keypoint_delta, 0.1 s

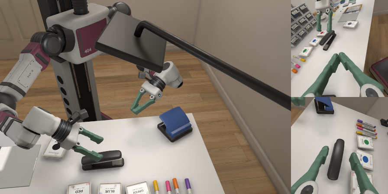R -157 622 477, 72 69 5, 12 -5 -99, 60. L -37 614 657, -65 50 -57, -62 8 78, 0. Camera 1477, 1 64 77, 100 -1 0

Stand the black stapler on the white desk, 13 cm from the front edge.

R501504500499500500499501500 L500500500501500499501500500
